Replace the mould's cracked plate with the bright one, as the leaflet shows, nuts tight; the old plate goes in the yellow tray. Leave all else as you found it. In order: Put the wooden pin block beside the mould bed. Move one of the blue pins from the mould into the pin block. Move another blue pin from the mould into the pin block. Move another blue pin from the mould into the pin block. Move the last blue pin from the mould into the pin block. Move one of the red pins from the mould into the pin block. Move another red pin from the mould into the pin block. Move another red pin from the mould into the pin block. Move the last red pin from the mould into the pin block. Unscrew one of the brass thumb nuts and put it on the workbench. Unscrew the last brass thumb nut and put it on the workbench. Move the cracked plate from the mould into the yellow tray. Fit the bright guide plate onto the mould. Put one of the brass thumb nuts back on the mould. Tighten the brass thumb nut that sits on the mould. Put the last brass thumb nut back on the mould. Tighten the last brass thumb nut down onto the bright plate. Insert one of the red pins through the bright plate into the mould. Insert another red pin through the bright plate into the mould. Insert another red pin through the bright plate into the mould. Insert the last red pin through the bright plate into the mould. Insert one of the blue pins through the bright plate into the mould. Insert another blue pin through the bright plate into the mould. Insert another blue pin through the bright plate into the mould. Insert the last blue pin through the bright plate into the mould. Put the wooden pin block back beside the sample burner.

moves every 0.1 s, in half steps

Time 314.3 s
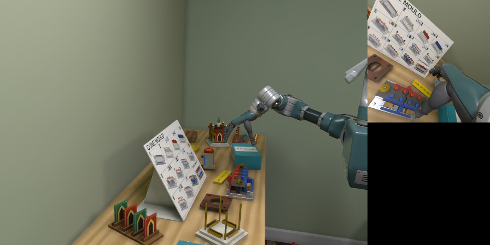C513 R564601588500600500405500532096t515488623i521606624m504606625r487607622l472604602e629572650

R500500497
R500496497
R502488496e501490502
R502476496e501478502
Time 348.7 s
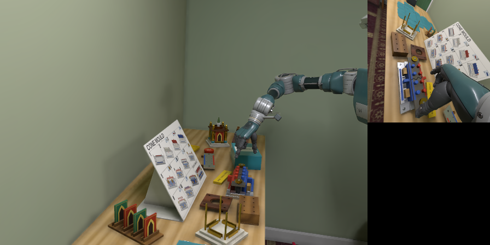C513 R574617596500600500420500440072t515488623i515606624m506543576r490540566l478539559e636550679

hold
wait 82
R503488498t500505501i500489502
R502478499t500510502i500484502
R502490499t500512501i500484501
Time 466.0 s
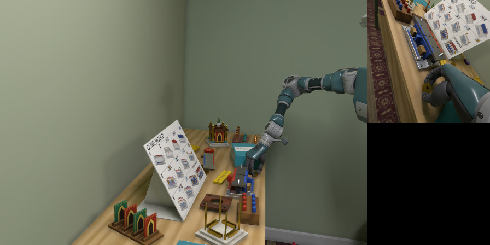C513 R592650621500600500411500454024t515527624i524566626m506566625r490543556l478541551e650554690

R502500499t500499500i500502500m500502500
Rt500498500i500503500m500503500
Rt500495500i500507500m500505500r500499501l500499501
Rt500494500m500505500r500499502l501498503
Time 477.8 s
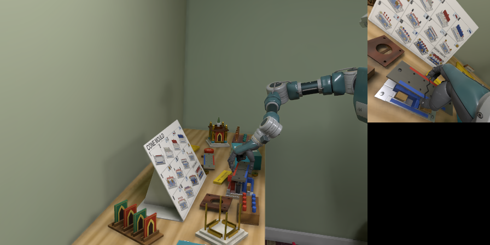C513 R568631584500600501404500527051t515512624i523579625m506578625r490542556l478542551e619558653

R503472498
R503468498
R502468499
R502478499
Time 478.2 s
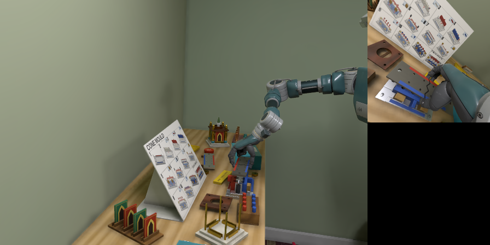C513 R568625584500600500404500527051t515512624i523579625m506578625r490542556l478542551e619555654

R502490499
hold
hold
R509498508
R519498521500498500500
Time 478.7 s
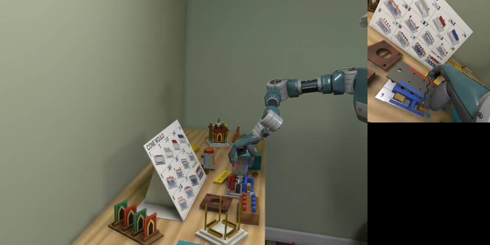C513 R568625584500600500404500527051t515512624i523579625m506578625r490542556l478542551e619555655

R529498538
R536498550500496500500
R538498556500496500500
R539498554500496500500
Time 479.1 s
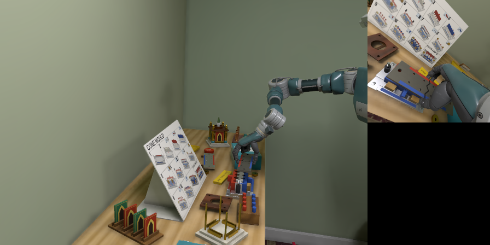C513 R575625595500600500403500524051t515512624i523579625m506578625r490542556l478542551e625554665

R530498540500496500500
R521498524
R510498510
hold
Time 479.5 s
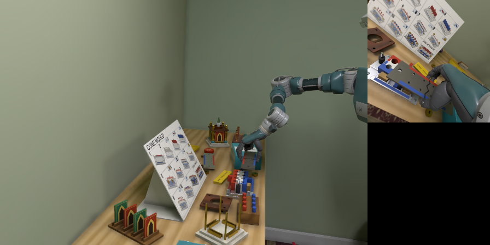C513 R579625601500600500403500523051t515512624i523579625m506578625r490542556l478542551e630553672

hold
R503496498
B504498497
B512494493
B522488487
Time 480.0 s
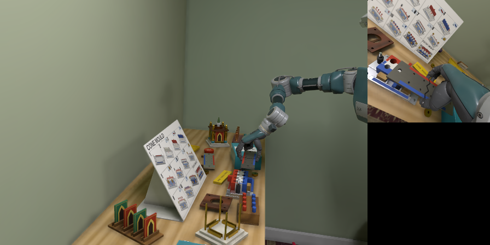C513 R578624602499600500403499523051t515512624i523579625m506578625r490542556l478542551e629553673

B531483482
B538480478
B544477475
B548474472
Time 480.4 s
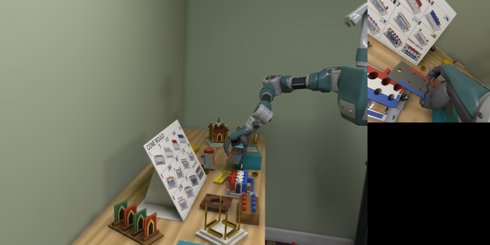C513 R564625619500600500404500529051t515512624i523579625m506578625r490542556l478542551e620553685

Rt501517498i499491499m501492499r500501500 B550472469
B551471468
B551471469
B550472470
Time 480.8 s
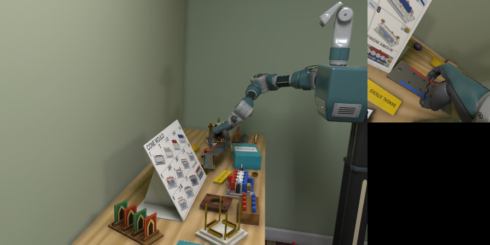C513 R547625643500600500407500538051t515512624i523578625m507579626r490543556l478542551e608553705

B547475472
B542478475
B536481479
B528485483
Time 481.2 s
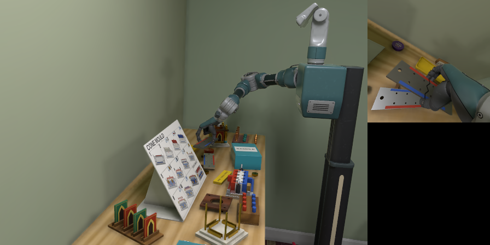C513 R534625664500600500410500545051t515512624i523578625m507579626r490543556l478542551e599553722

B520489488
B511494493
hold
hold
